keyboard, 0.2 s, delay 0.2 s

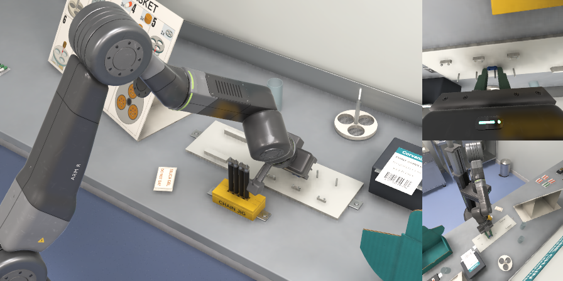R 150 1039 1077, 34 82 47, -81 -1 59, 22. Camera 1062, -2 66 75, 100 3 0

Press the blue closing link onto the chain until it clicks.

> a8 s5 q1 z10
